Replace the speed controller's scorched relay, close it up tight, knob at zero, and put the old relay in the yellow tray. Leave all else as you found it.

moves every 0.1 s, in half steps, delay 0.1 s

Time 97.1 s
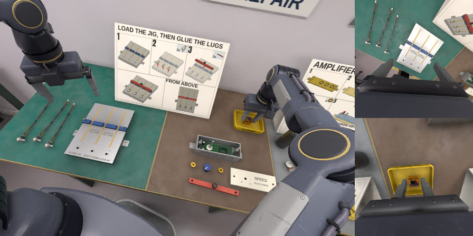C555 R583638341500600500402500519038e562560269 L429599329500600501597500525107e390507269

R499438496502478499500 L470520551509500502460
R500420492500462500538 L461526571511500503460
R503418479500452500500 L454530583513500503466
R507434457500448500500 L453530587514500505500
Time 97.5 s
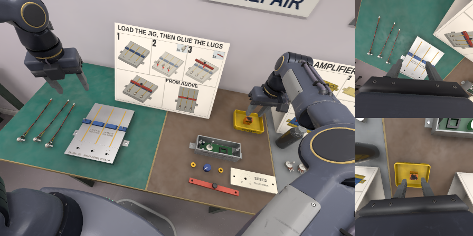C555 R583624339500600500400500495039e561552265 L422604343498600507597500525049e396507276

R512458428500444500500 L451530588516500504500
R516480407498444501500 L450532590516500504500
R518492398498446501500 L450532590516500504500
R518498396500446500500e526464410 L450532590515500502500
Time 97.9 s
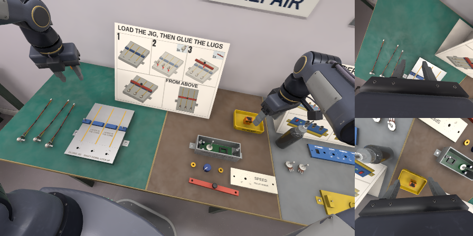C555 R587618322500600500410500456076e566541248 L412611362495598517597500525044e401510287

R518500396500446500500e521468407 L450532590515500502500
R518498396500448500500 L452530590516500504500
R516498398498450501500 L454530589516500504500
R518498396498448501500 L452530592516500504500
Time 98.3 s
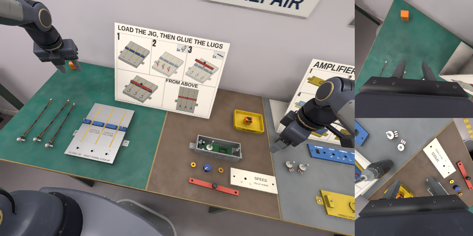C555 R591618300501600500434501425076e569534229 L401618382493596527597500525044e404517301

R518498398500448500500 L452530590515500502500
R518498396500448500500 L454530589515502502500
R517498402500450500500 L454528583515500502500
R513500418498458501500 L463524570513500503500
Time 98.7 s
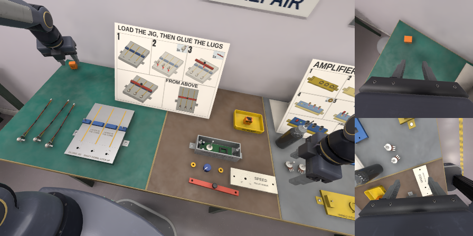C555 R595618279501600501466501406076e565528213 L391624400491593536597500525044e402528313

R509500440498470501500 L472516551511500503500
R505498465500482500500 L485508531
R502498485 L495502512
hold
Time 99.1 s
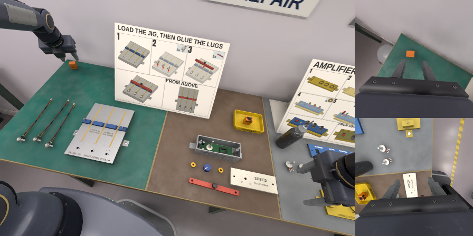C555 R596618271501600501481501402076e563526208 L387627408490591540597500525044e401533317

hold
hold
L493508504
R499498498 L484522510
L478540518
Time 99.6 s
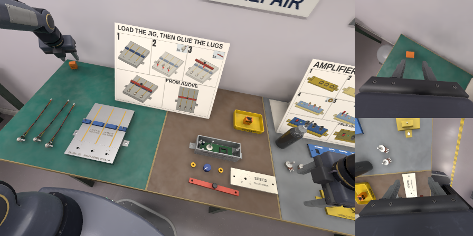C555 R596618271501600500480500402076e563526208 L386629409490591541597500524044e400535319

L476550525
L481548524
L492534517
L498516507
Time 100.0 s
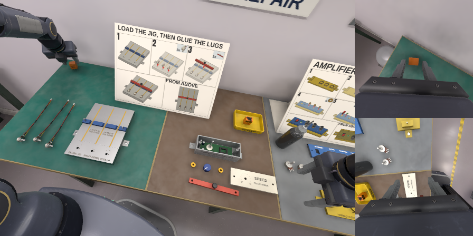C555 R596618271501600500480500402076e563526208 L382638414490591540597500525044e398544325

hold
L499498498
L499498498502500499460
L499498498500500500460
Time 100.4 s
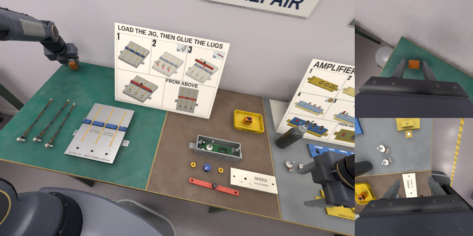C555 R596618271501600500480500402076e563526208 L382640414490591541597500525044e398544325

L499498498500500500460
hold
hold
L499498498500500500468
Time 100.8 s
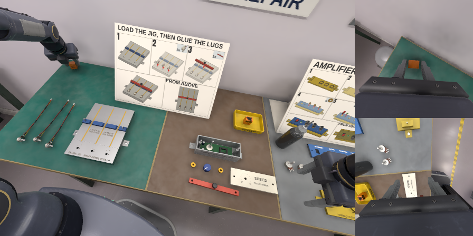C555 R596618271501600500480500402076e563526208 L382640414490591541597500525027e398544325

hold
hold
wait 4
L499484498
L499466498500502500500
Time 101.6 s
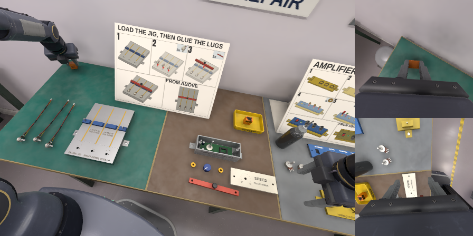C555 R596618271501600500480500402076e563526208 L382639414490591541597500525026e398543324

L499436498500504500500
L503414495500504500500
L511416478500506500500
L522430457500506500500
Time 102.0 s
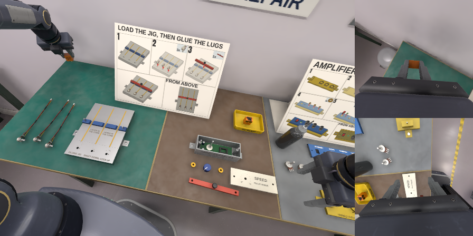C555 R596618271501600500480500402076e563526208 L383624413491591541598500521026e398535319

L535458431500506500500
L547480413500506500500
L550496402500506500500
L552498401499506498500
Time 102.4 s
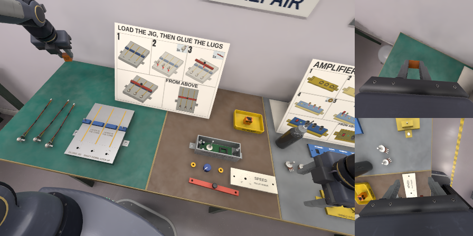C555 R596618271501600500480500402076e563526208 L392618396493590542599500517026e400522306

L552500399498506499500
L552498399498506501500
L552498401500506500500
L553500403500506500500
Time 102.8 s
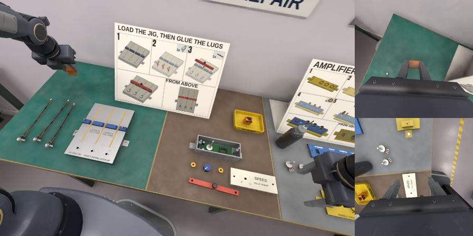C555 R596618271501600500480500402076e563526208 L404618375495590542599500512026e402512292

L556500406498506501500
L565498410498506501500
L575498416500506500500
L580500427500506500500
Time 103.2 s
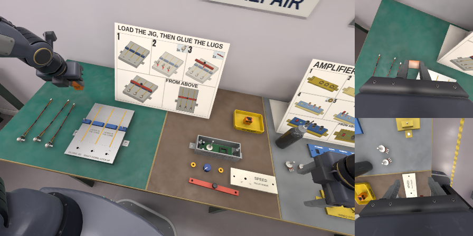C555 R596618271501600500480500402076e563526208 L417618357497590542600500508026e406507281

L590500434
L593500446498506501500
L600498455499506498500
L601500460499506498500
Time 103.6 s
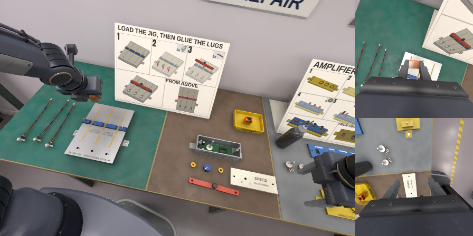C555 R597618271501600500480500402076e563526208 L437618345498591542600500504026e415505275

L604498462500506500500
L604498464500506500500
L604498464499506498500
L603500466499508498500
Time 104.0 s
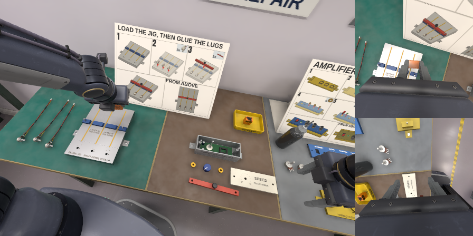C555 R597618271501600500480500402076e563526208 L460618337500591542600500500026e429506272

L602500464
L602498464500506500500
L602498464500506500500
L604498464499508498500
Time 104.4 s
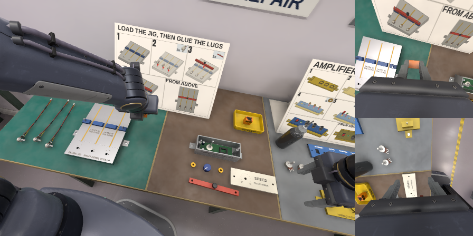C555 R597618271501600500480500402076e563526208 L483618330501591542600501496026e441508268

L601498467499506498500
L601498467499506498500
L604500464500506500500
L600498465500506500500
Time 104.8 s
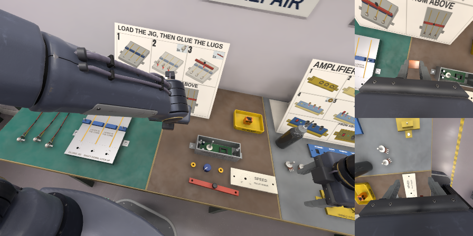C555 R597618271501600500480500402076e563526208 L505618323503591542600500491026e453513266

L604498464501506498500
L603498466501506498500
L602498464500508500500
L600498465500508500500
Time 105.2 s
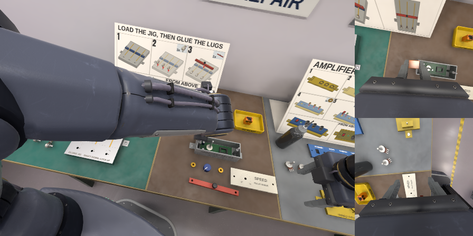C555 R597618271501600500480500402076e563526208 L528618315505591542599501487026e465521263

L599498467499506498500
L596502466499506498500
L578516473499506498500
L557534481
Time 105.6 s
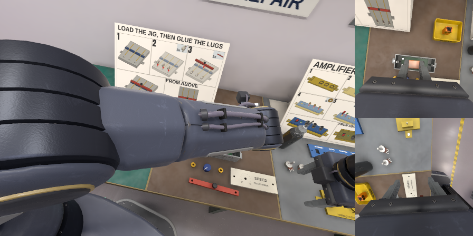C555 R597618271501600500480500402076e563525208 L548619309507591541598500482026e476532262

L530552490501504498500
L509558495
L498552499
L496538501500500500500
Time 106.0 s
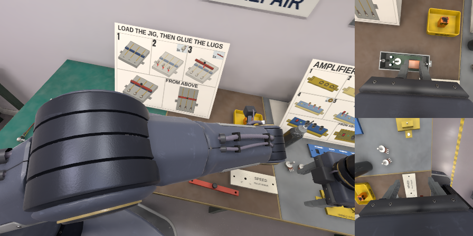C555 R597618271501600500480500402076e563525208 L552631308508591542598500481026e482539262

L498518501
L498504499
hold
hold
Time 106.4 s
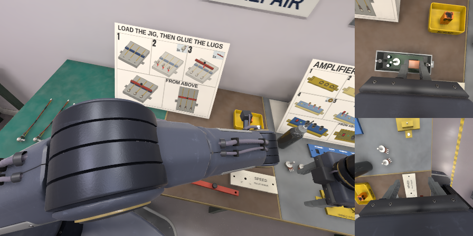C555 R597618271501600500480500402076e563525208 L552633308508591541598500481026e483540262

hold
hold
L496498501
L494498502
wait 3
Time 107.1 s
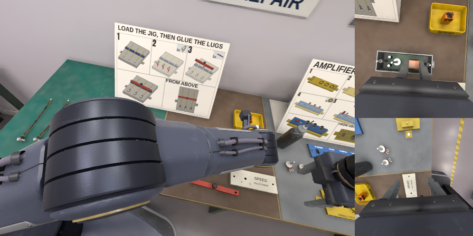C555 R597618271501600500480500402076e563525208 L552633308508591541598500481026e483540262

L498500499
L498502499
L498504499
L498506501
L498508501
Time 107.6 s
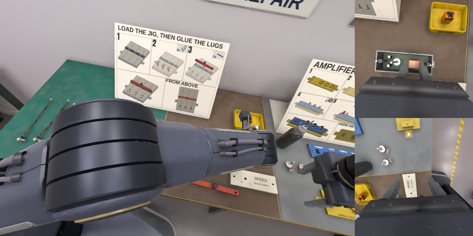C555 R597618271501600500480500402076e563525208 L552635308508591541598500481026e483541262

L498508499
L498508499
L498508499
L496510499
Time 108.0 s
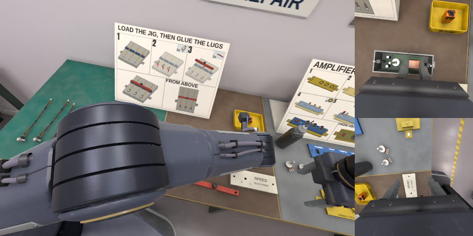C555 R597618271501600500480500402076e563525208 L552636308509590542598500481026e484542262

L496512499
L496516499
L496518499
L496518499
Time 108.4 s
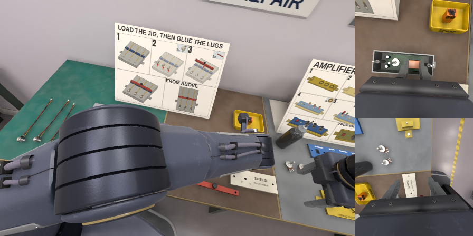C555 R596618271501600500480500402076e563526208 L552637308509590542598500481026e484542262

hold
L495510497
L495506497
L495500497
L495496497
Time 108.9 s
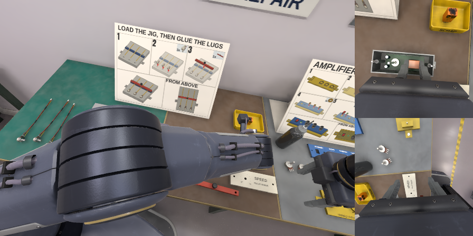C555 R597618271500600500480500402076e563526208 L552638308509590542598500481026e484542262

L495492497
hold
hold
L498498499500500500500
hold
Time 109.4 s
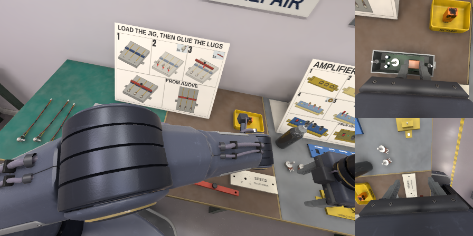C555 R597618271501600500480500402076e563525208 L552638308509591542598500481026e484542262

hold
hold
L496498499500500500510
hold
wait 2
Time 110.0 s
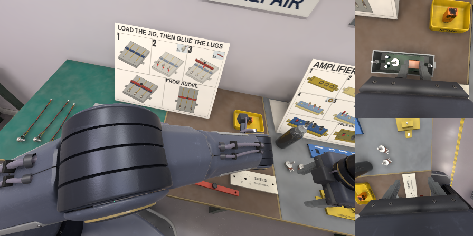C555 R597618271501600500480500402076e563525208 L552638308509591541598500481036e484542262

hold
hold
L498492499
L498476499
L497452497498500501500
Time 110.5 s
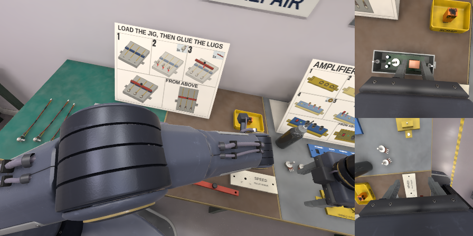C555 R597618271500600500480500402076e563525208 L552636308508591541598500481036e483541262

L497426497494500502500
L487412497490500503500
L467416499488500503500
L440434502488500503500
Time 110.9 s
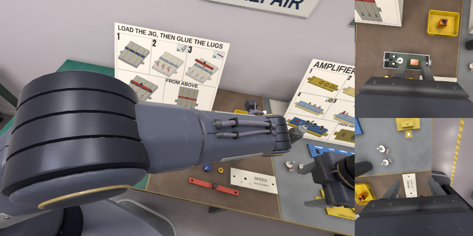C555 R597618271500600500480500402076e563525208 L549619308507593536598500481036e476532265

L414460504486500502500
L393480504486500502500
L387490503486500504500
R494500502 L387490503486500504500
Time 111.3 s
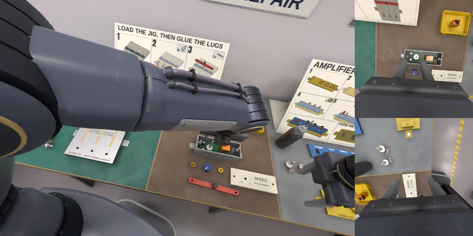C555 R596618271500600500480500402076e563526208 L529614308506596527598499480036e461519269

R487502506 L386490506486498504500
R472506512 L386490506488498503500
R452512521 L386490506488500503500
R434518530 L386490506486500504500
